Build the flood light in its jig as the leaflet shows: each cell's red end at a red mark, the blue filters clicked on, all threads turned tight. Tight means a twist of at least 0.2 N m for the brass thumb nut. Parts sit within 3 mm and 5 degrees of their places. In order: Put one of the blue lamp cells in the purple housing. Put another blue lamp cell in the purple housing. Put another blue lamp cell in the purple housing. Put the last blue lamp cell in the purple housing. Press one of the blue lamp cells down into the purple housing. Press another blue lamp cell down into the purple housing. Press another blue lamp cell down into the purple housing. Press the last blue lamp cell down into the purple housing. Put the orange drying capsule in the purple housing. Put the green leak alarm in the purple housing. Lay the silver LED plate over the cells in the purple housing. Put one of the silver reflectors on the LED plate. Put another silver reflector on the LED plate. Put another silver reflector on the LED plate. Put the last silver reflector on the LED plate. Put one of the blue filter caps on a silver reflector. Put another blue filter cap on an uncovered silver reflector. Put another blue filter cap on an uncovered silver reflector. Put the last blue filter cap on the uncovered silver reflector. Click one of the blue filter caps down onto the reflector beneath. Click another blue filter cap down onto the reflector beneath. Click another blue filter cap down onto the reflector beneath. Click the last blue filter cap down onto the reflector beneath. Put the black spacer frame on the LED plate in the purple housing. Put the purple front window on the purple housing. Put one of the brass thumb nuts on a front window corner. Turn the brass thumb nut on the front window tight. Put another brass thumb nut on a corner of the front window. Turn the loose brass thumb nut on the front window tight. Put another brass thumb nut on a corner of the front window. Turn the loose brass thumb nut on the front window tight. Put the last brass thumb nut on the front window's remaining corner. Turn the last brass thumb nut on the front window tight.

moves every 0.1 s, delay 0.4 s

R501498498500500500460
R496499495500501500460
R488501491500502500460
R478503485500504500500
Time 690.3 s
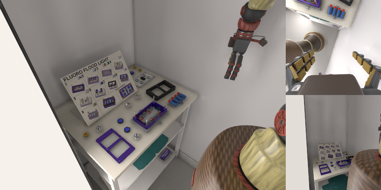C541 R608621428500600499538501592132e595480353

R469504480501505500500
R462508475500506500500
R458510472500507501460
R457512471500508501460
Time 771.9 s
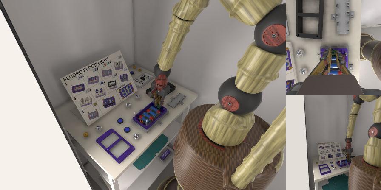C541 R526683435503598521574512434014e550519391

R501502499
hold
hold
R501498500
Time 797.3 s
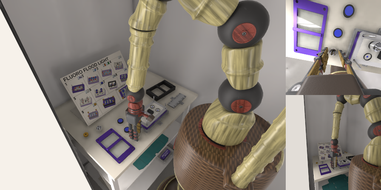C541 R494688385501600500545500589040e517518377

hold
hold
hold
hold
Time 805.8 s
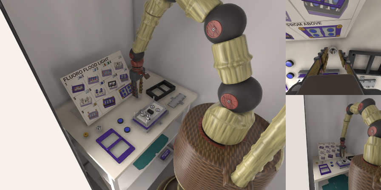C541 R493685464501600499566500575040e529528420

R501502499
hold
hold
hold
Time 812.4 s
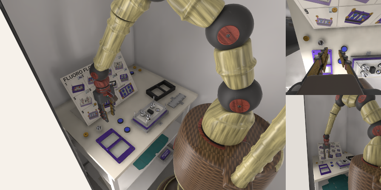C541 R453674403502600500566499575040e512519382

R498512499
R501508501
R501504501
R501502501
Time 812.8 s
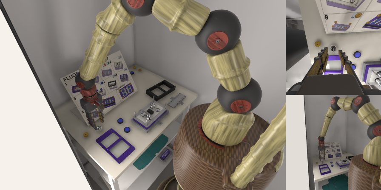C541 R441681397501600500566499575040e502527379

R501500500
hold
hold
hold
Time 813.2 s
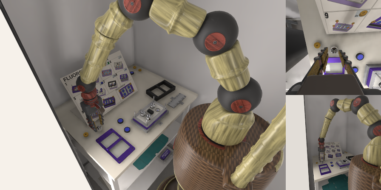C541 R441685397501600500566500575040e500530380

hold
hold
R501498502
hold
R502498502
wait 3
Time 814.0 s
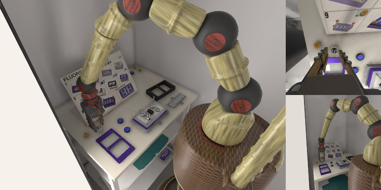C541 R441685397501600500566500575040e500531380

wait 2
R502504501
R503510503
R503512502
R502508501500500500482
R502505500
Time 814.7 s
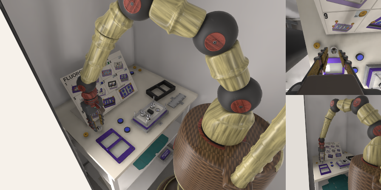C541 R441685397501600500566500575040e500531380

R502502500
hold
hold
hold
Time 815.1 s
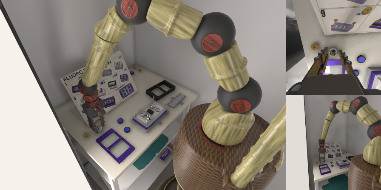C541 R441689398501600500566500575040e498534381

R503489501
R507480503
R519474507500500500490
R533474511
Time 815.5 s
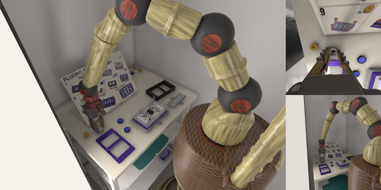C541 R441690398501600500566500575028e498534381

R543473514
R548472516
R550472517
R551474518
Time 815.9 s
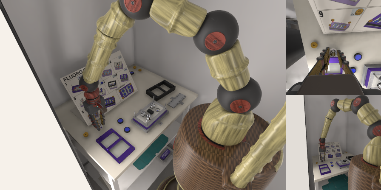C541 R445684399501600500566500575028e502529381

R552475518
R552478518
R554485518
R556493519
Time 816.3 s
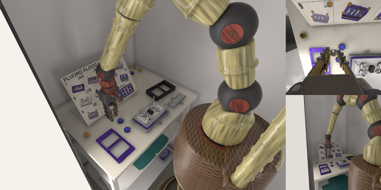C541 R464673405500600500566500575027e517516383

R556502519e520493513
R555508519
R552511518
R549513516
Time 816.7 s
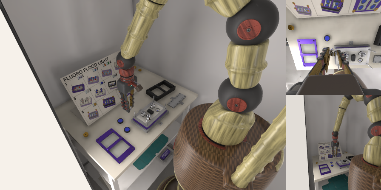C541 R486664413500600499566501575027e533506385

R542513514
R534513510
R522513507
R511514504
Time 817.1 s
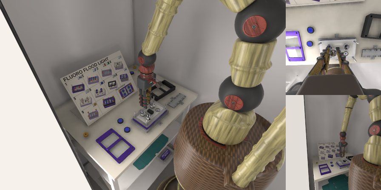C541 R509667421500600499566501575027e543504391

R504512501
R501508500
R501504499
R501502499
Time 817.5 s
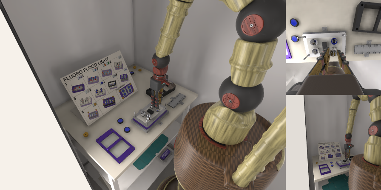C541 R523673426500600499566501575027e547507398

R501500499
hold
hold
hold
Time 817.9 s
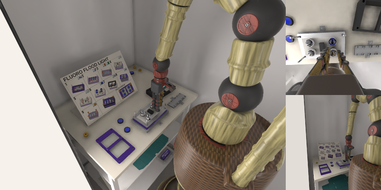C541 R524678426501600499566500575027e545510401

hold
R500499498
R500499497
hold
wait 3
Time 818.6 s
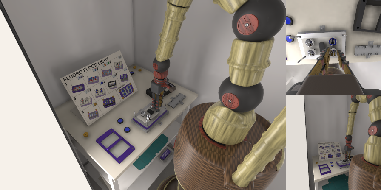C541 R524678426501600499566500575027e544510401

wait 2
R501499500
R502501500
R501502500
R501502499
R501502499
R501502499
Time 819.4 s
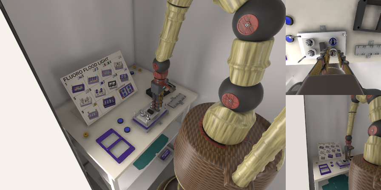C541 R524678426501600499566500575027e544510401

hold
hold
hold
R501498499500500500510
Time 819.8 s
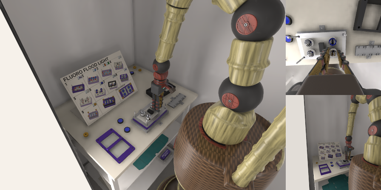C541 R524679426501600499566500575027e544511402

R501497499500500500508
hold
hold
R500498499
R500496499
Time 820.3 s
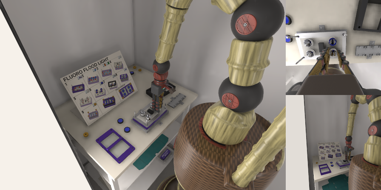C541 R524680426501600499566500575027e543512402

R501488500
R500479499500499500509
R490472496500498501500
R477470494500497500500
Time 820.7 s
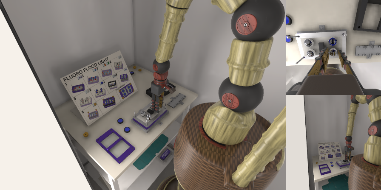C541 R524680426501600499566500575036e543511402

R462478490500495500500
R450489488500493500500
R444496487500493500500
R443498487499493500500
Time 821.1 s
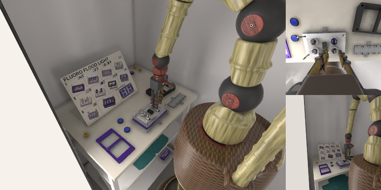C541 R521671425500600499565500576038e547506397

R446505486499492501500
R449513487499492501500
R454521488500493501500
R460527490500495502500
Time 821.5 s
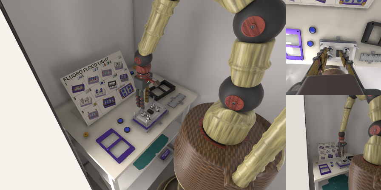C541 R500666420502600500558499582045e540505390

R468527492499496502500
R476524494499496501500
R485520497
R493517498
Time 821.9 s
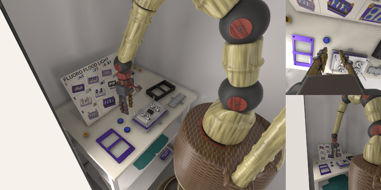C541 R478673415502600500548499587045e525512389

R498513500
R502509500
R502505500
R501502500
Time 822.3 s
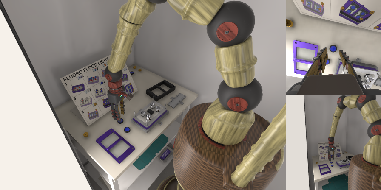C541 R469683413502600499545500589045e514522390

hold
hold
hold
hold
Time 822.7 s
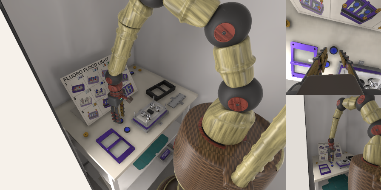C541 R469687413501600499545500589045e512525391

hold
R502498501
hold
hold
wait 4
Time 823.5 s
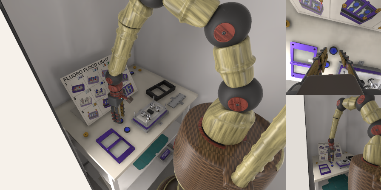C541 R469687413501600499545500589045e512525391

R502504501
R502509501
R502510501
R500507501500499501482
R501504500
R502502500
hold
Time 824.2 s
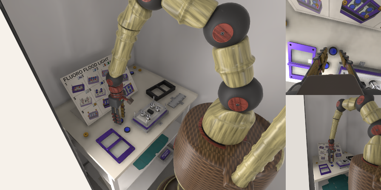C541 R469690413501600499545500589045e511527392

R501499500
hold
hold
hold
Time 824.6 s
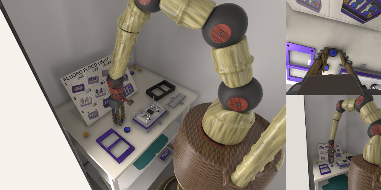C541 R469692413501600499544501590040e510529393

R502489500
R505478500500501500490
R513466501
R523460502500501500500
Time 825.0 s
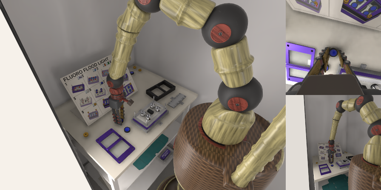C541 R469692413501600499544501590034e509529393

R531455504500501500500
R537456505500502499500
R544469506500502499500
R548486506500502499500
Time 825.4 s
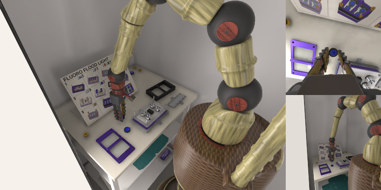C541 R472682413500600499545500589033e515523391

R544501505500502499500
R536508504
R522513502500501499500
R510515501
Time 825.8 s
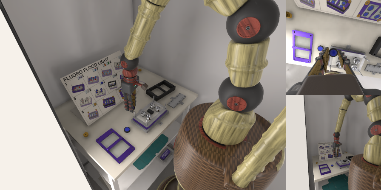C541 R489667415500600500547501588033e531508388

R504513500
R502509499
R501504499
R502501499
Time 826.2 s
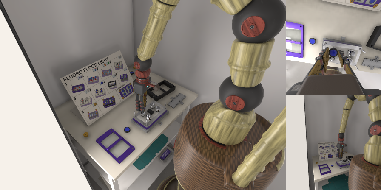C541 R501672417500600499549501587033e537507390

R501499500
hold
hold
hold
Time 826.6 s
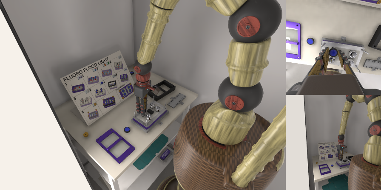C541 R502675417501600499549500587033e534510392

hold
hold
hold
hold
hold
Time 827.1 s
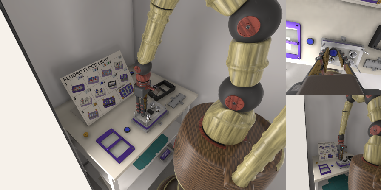C541 R502676417500600499549500587033e534510393

R501501499
R502502498
R502503499
R501504499
R501504500
R501504500
hold
R501500499
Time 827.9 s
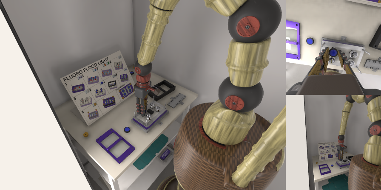C541 R502677417500600499549500587033e534511393

hold
hold
R501499499500500500510
R501499499500500500508
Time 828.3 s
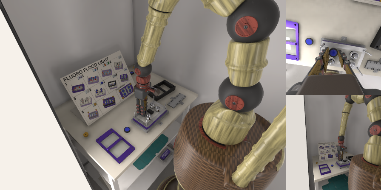C541 R502679417500600499549500587033e532512394

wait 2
R501498500
R501495500
R501487500
R500480498500500500503
R491475491
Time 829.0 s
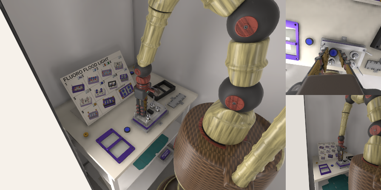C541 R502679417501600499549500587039e532513394

R481475482500499500500
R470484472500498500500
R463496467500497500500
R465513468
